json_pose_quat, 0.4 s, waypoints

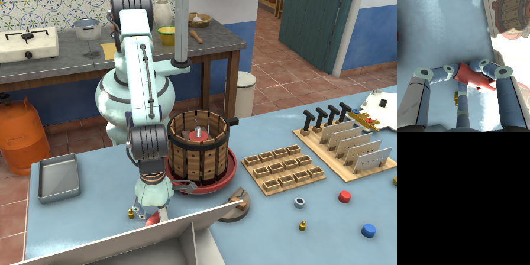R 593 -85 19, 0 0 -100, 60 -80 0, 23, tips 0 -16 143, 20 9 145, -20 8 145. Base. Camera 1129 -180 687, -75 29 -59, 36 93 1
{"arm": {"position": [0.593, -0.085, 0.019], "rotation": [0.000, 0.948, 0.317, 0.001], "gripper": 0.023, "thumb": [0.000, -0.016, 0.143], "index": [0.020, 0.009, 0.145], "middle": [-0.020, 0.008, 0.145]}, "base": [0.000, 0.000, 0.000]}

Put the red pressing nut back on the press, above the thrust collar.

{"arm": {"position": [0.593, -0.085, 0.030], "rotation": [0.000, 0.948, 0.317, 0.002], "gripper": 0.008, "thumb": [0.000, -0.004, 0.137], "index": [-0.004, -0.003, 0.131], "middle": [0.005, -0.003, 0.131]}}
